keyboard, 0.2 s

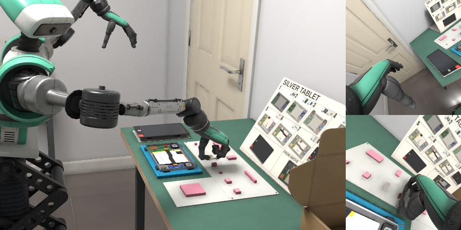R 154 618 1321, 0 100 0, 96 0 29, 13, tips 17 27 107, 18 65 108, 7 44 66, -10 41 59, -22 41 53. L -200 328 1737, 0 100 0, -96 0 -29, 96, tips 15 12 123, 21 -106 124, 4 -106 125, -13 -107 122, -28 -104 102. Base. Camera 1494, 1 33 94, 100 -3 0

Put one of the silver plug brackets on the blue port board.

R> a36 r10 s9 x13 middle 0 1 -1 ring 0 1 -2
